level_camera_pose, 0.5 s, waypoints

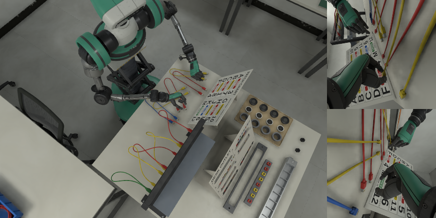R 124 1260 510, 64 59 -50, 63 -1 78, 16, tips 15 25 125, 15 68 125, 6 44 74, -10 40 66, -21 39 59. L 264 1267 716, 77 58 -28, 35 -1 94, 3, tips 15 -34 124, 16 -58 126, 7 -44 64, -10 -41 57, -21 -41 52. Base. Camera 1310, 0 93 36, 100 0 0
R531815377564559450563499578016t500500500i500500500m500500500r500500500l500500500 L566817429577558472535499594003t500500500i500500500m500500500r500500500l500500500 B500500500

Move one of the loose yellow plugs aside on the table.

Rm500500499r500501500l501500500 L558819420569558457553500585000t502489497i501511496m500499498r499498499l500499499
